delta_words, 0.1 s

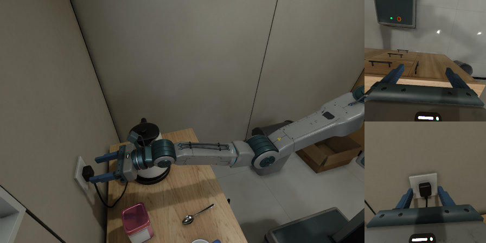R -282 468 361, -98 15 -14, -14 0 99, 64. L 438 549 -142, 0 100 0, 27 0 -96, 110. Camera 701, -3 63 78, 100 4 0

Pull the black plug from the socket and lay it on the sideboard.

R left 17 down 3 near 2 ccw 1 tipleft 2 L right 0 tipaway 0
